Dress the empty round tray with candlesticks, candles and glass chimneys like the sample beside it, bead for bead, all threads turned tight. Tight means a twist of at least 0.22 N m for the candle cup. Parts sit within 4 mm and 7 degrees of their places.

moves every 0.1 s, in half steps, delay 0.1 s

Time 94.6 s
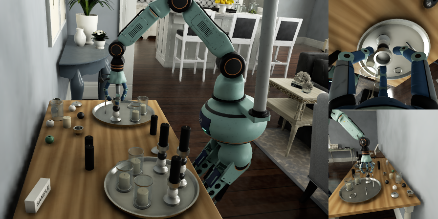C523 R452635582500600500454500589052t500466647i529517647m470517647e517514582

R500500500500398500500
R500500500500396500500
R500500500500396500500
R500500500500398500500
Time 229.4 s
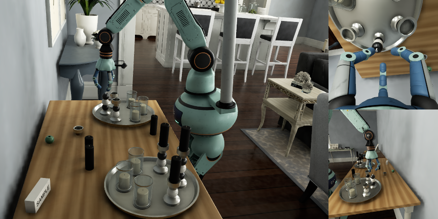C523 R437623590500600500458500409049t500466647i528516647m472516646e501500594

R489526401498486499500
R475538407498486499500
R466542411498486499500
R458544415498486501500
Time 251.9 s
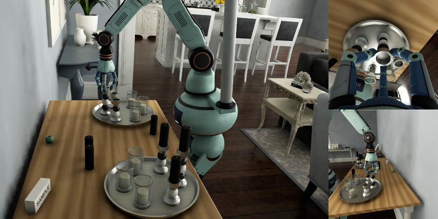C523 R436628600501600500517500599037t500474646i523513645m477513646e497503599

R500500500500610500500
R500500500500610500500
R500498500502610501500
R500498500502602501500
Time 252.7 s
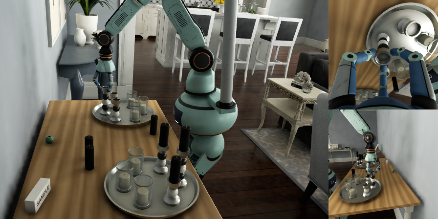C523 R436628600500600500598500518037t500474646i523513645m477513646e497503599

R500498500500482500500t500511496i487492495m513491494
R500498500500462500500t500504499i495497499m505497499
R500498500500434500500t500499500i501500500m500501500
R500500500500410500500t500497500i503501500m498502500
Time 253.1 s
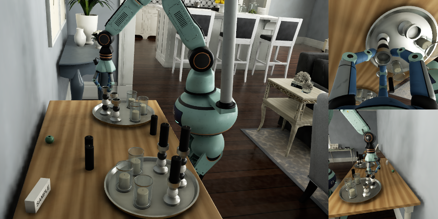C523 R436628600500600500593500538038t500473646i523514646m476513646e497503599

R500500500500400500500t500495500i504502500m497503500
R500500500500396500500
R500500500499396498500t500498500
R500500500499396498500t500499500i502500500m498501500
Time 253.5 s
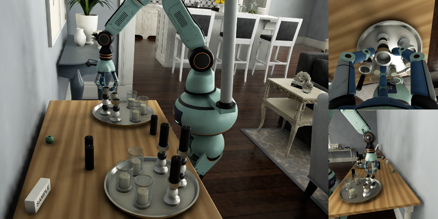C523 R436628600500600500541500591047t500468646i527516646m473516647e497503599

R500500500500398500500t500499500i502500500
R500500500500396500500t500498500i502501500m498501500
R501500498500396500500
R500500500498396499500
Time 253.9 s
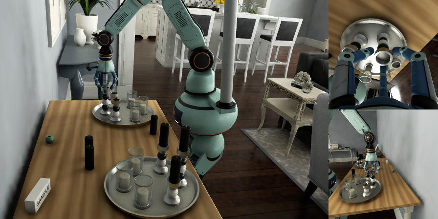C523 R435628600501600501466499594050t500467646i529516646m471517647e497503599

R500500500498396499500
R500500500500396500500
R500500500500396500500
R500500500500396500500
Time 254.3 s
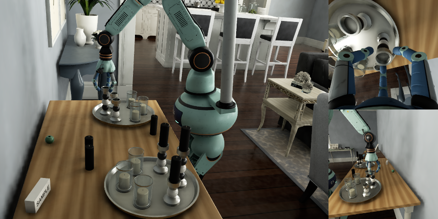C523 R435628600500600501409499542051t500466646i529517646m471517647e497503599

R500500500500396500500
R500500500501398498500
R500500500501396498500
R500500500498396499500
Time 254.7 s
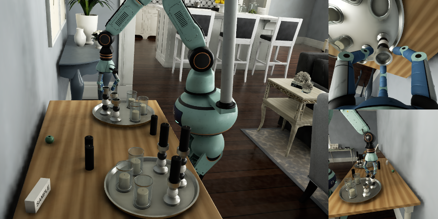C523 R436628600500600501406500465051t500466646i529517646m471517647e497502599

R500500500498396499500
R500500500500398500500
R500500500500398500500
R500500500500394500500
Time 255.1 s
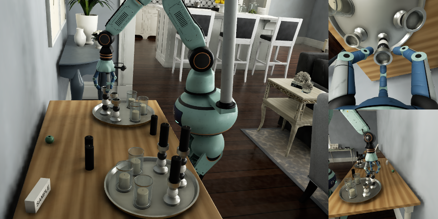C523 R435628600499600500458500409051t500466646i529517646m471517647e497502599

R500500500500398500500
R500500500500398500500
R500500500500396500500
R500500500500396500500
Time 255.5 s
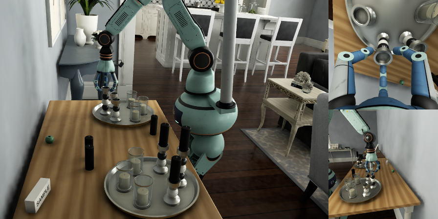C523 R435628600500600499535500406051t500466646i529517646m471517647e497502599

R500500500500398500500
R500500500500398500500
R500500500500414500500
R500500500500436500500t500505500i496497500m505497500
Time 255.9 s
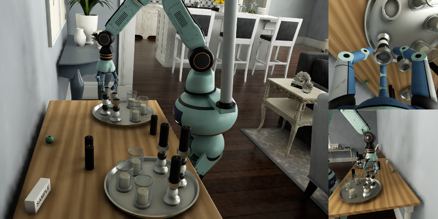C523 R435628600500600499590500456051t500466646i529517646m471517647e497503599

R500500500500472500500t500511500i491494500m510494500
R500500500500510500500t500511500i491494500m510494500
R502500501500554500500i493496500m503498500
R502500501500592500500t500504498i493497497m506496497
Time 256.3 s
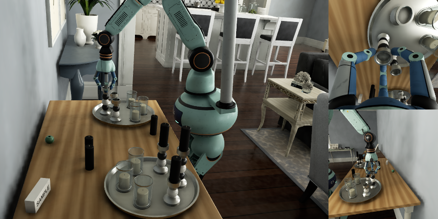C523 R435628600500600499593500464039t500473647i525513647m477514648e497502599

R500502500500606500500t500509495i487494494m513492493
R500502500500608500500t500512494i484493492m516490491
R500500500500608500500t500513494i483492492m517490491
R500498500500610500500t500514494i481492491m518489491
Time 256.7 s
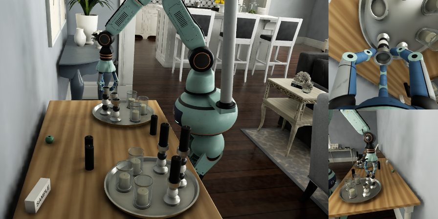C523 R436628600500600499540500409037t500473646i524512646m477513646e497503599

R500498500500610500500t500514494m518489491
R500498500502608501500
R500498500502608501500
R500498500500608500500
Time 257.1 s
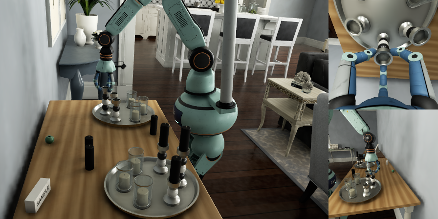C523 R436628600499600500460500408037t500474646i523513646m477513646e497503599

R500498500500612500500
R500498500500612500500
R500498500500610500500
R500498500500608500500
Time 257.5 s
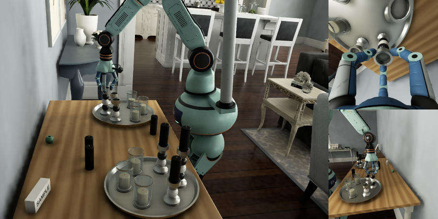C523 R436628600500600500405500468037t500473646i523513646m477513646e497503599

R500498500502610501500
R500498500502608501500
R500498500500610500500
R500498500500612500500
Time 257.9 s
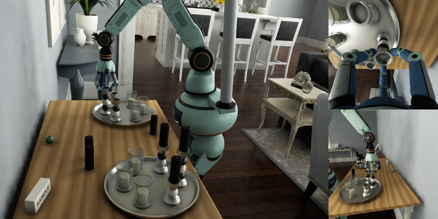C523 R436628600500600501412500547037t500473646i523513646m477513646e496503599

R500498500502610501500
R500498500502610501500
R500498500499608502500m518488491
R500498500499608502500
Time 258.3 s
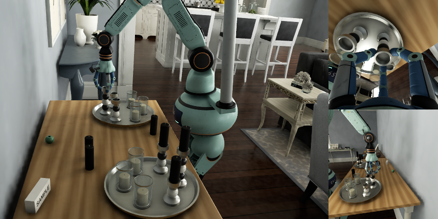C523 R436628600501600500476500597037t500474646i523513646m477513646e496503599

R500498500500610500500
R500498500501612498500
R500498500502610501500
R500498500502610501500
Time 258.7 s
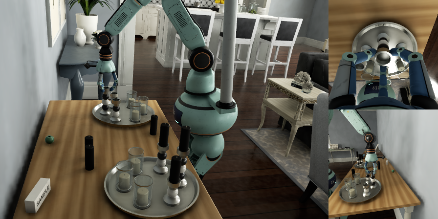C523 R436628600501600500555500584037t500474646i523513646m477513646e496503599

R500498500500610500500
R500498500500600500500
R500498500500562500500
R500498500500522500500
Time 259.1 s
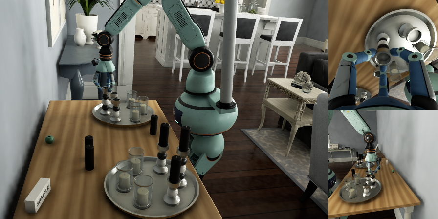C523 R436629600501600499597500523037t500474646i523513646m477513646e496503599

R500498500500504500500
hold
R500498500500498500500t500510496i486494494m514491494
R500498500500484500500t500504499i495498498m505497498
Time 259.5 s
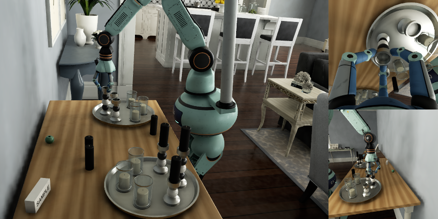C523 R436629600501600499598500519037t500474646i523513646m477513646e496503599

R500498500500464500500t500499500i501500500m499501500
R501500498500434500500t500497500i503501500m498502500
R501500498500408500500t500495500i504502500m496503500
R500500500500400500500m497502500
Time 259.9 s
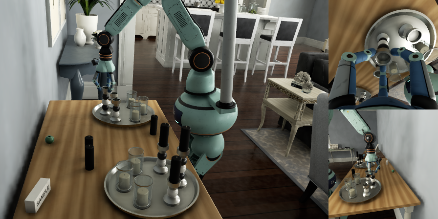C523 R436628600501600500585500553042t500471646i526515646m474514647e496503599

R500500500500396500500t500498500i502501500
R500500500500396500500t500499500i502501500m498501500
R500500500500396500500t500499500
R500500500498396499500t500498500m499501500
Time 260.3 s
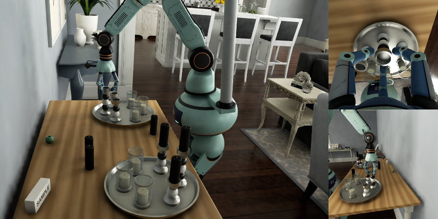C523 R435628600500600500523499597049t500468646i528516646m472516647e496503599

R500500500498396499500
R500500500500398500500
R502500501500396500500
R500500500501398498500
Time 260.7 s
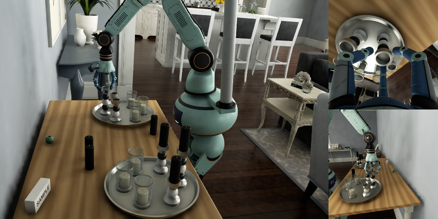C523 R436628600500600501447500585051t500466646i529517646m471517647e497503599

R500500500500398500500
R500500500500396500500
R500500500500396500500
R500500500501398498500
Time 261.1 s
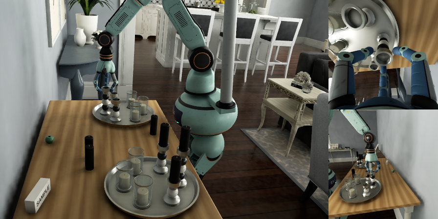C523 R436628600499600501403499524051t500466646i529517646m471517647e497503599

R500500500501396498500
R500500500498398499500
R500500500498398499500
R500500500500396500500
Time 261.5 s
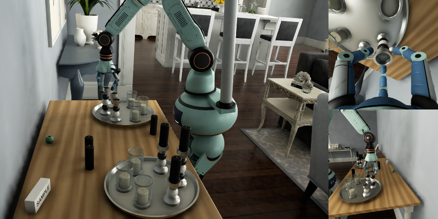C523 R436628600499600500414500448051t500466646i529517646m471517647e497503599

R500500500500396500500
R500500500500398500500
R499500502500396500500
R500500500500398500500
